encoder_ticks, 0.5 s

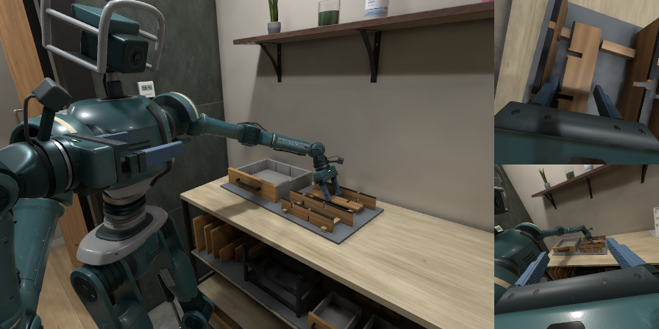R joints 21 40 35 126 -50 89 -17, 305 -245 1304, 19 98 -7, 98 -20 -5, 110. L joints 57 51 -63 32 -76 58 -61, 570 542 867, 40 -22 -89, -47 -88 0, 67. Torso joints 475. Base. Camera 597 -591 1411, -32 89 -34, 94 32 -5
2286,2505,2450,3476,1474,3060,1850,110,2693,2628,1335,2408,1179,2703,1349,67,475,0,0,2048

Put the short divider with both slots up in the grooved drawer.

2286,2505,2450,3476,1474,3060,1850,110,2690,2604,1340,2366,1185,2697,1321,67,475,0,0,2048
